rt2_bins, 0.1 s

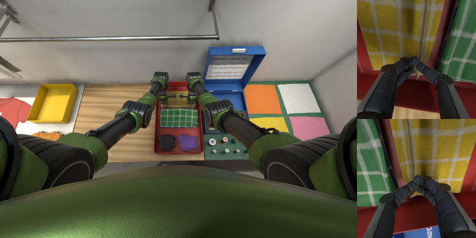R 567 -88 26, 11 0 -99, 99 0 11, 0, tips 0 -7 146, 12 4 148, -12 5 148. L 567 100 27, 11 0 -99, -99 -1 -11, 0, tips 0 6 146, 12 -5 147, -12 -6 148. Base. Head 0 69. Camera 91 0 944, 36 0 -93, 0 -100 0

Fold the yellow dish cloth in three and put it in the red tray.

0 129 128 134 128 123 128 254 128 128 128 128 128 128 128 128 128 129 128 134 129 123 128 255 128 128 128 128 128 128 128 128 128 128 128 128 128 128
